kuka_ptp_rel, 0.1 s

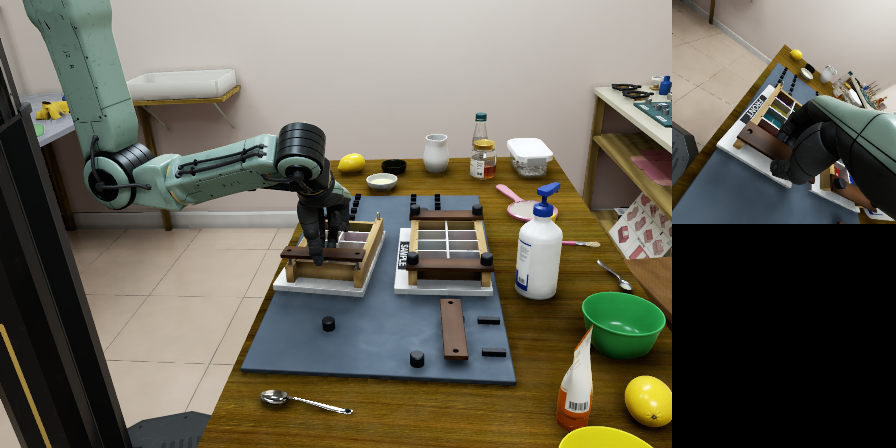R joints 30 -3 109 38 -106 -84, 420 -57 97, 0 0 -100, 42 91 0, 32, tips 19 30 149, 30 81 150, 8 81 150, -13 51 67. Torso joints 714. Base. Camera 306 -961 577, 14 89 -43, 98 -19 -7

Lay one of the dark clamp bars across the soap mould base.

PTP_REL {A1 -0.16, A2 -0.04, A3 0.01, A4 -0.15, A5 0.09, A6 0.40}
GRIP(16.6)
